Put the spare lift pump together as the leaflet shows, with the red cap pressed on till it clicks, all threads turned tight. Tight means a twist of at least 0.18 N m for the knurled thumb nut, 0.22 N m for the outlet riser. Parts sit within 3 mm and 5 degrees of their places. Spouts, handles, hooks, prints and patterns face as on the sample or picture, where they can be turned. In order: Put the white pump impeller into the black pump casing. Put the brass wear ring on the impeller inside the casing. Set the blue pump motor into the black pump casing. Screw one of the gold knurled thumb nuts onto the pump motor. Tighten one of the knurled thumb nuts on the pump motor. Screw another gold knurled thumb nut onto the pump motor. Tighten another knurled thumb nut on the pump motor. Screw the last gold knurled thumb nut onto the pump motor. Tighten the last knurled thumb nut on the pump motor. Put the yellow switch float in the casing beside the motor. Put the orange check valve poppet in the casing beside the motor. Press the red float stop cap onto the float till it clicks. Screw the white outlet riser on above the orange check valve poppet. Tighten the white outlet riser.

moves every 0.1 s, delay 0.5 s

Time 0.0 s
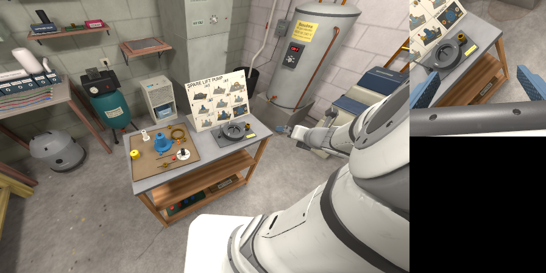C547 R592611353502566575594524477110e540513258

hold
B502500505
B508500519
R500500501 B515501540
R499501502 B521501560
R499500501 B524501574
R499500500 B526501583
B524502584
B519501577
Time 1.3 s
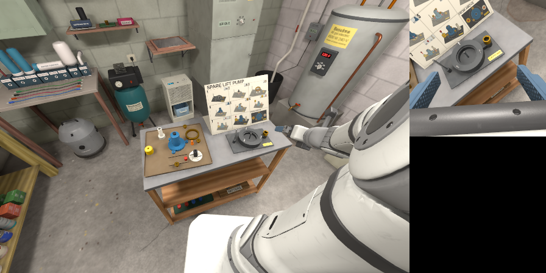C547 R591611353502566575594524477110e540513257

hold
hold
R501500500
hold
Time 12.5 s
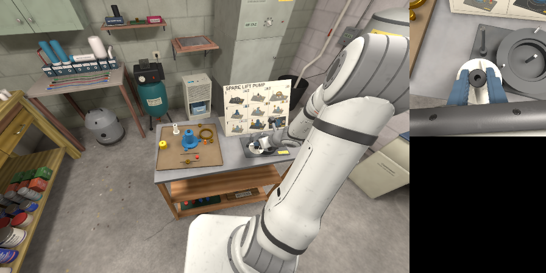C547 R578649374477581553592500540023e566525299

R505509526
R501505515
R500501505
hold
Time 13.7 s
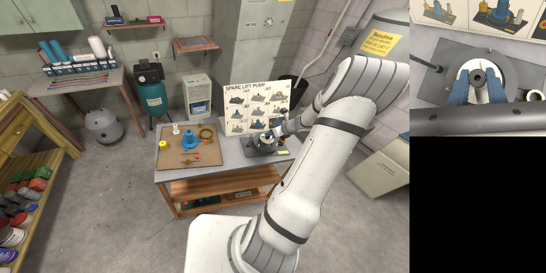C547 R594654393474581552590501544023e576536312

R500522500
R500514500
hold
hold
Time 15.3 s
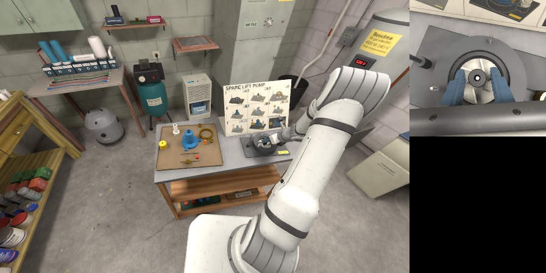C547 R595665393474581552589500545035e580541318

R480476503496483496540
R477479504496482496540
R476482505497482496540
R474486506497483496536
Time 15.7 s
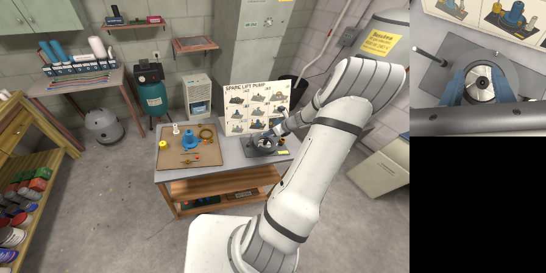C547 R592651393468585543580500560042e576536314

R471489506497483496500
R469492507497483496500
R468494507498483496500
R466496508498482496500
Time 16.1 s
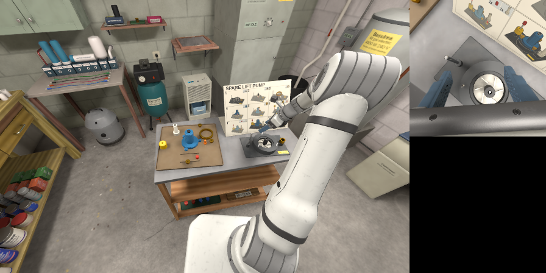C547 R582640395464589527559500581083e569533313

R465498508499482495500
R464501509499483495500
R463502509499483495500
R462503511500483495500
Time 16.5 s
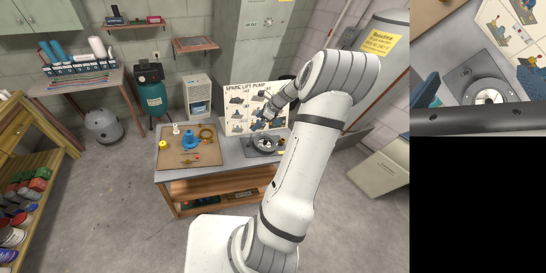C547 R569636398464592514537500593110e562533316

R462505511500483495500
R462506510500483495500
R463507510501483495500
R464508510501483495500
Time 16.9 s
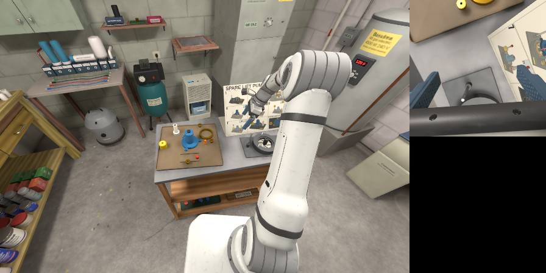C547 R554636402469595503511501599110e554535321

R466509510501483495500
R467511510501483495500
R469513509502483496500
R470515509503483496500
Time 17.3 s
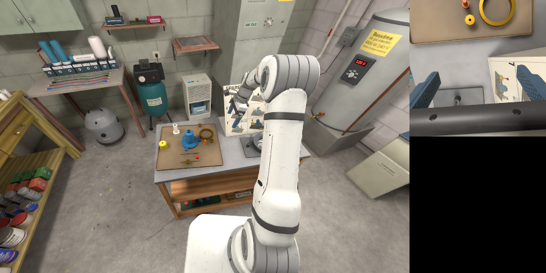C547 R538639407477597496485501599110e545539327

R472517509503483495500
R474519508503482495500
R477522507503482496500
R481526506503483497500
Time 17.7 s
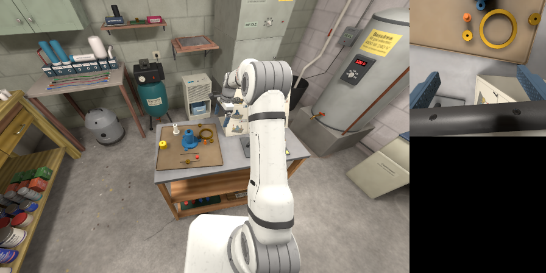C547 R523644411486599493461501592110e537545332

R485530506504484497500
R489530504504485497500
R495527502503488497500
R498518501502492499500
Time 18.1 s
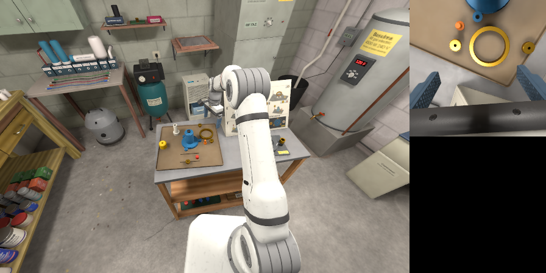C547 R512652415495600494438501578110e529551337

R499508500501497500500
R500501500
hold
hold
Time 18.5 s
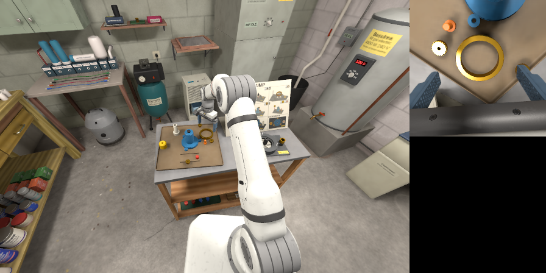C547 R508665417500600498422501563110e524557341

R500507500
R500514500
R500518500
R500517500
R500516500
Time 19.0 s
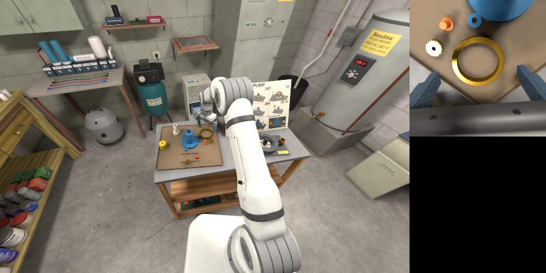C547 R507667417500600499420501561110e523558341

R500514500
R500508500
hold
hold
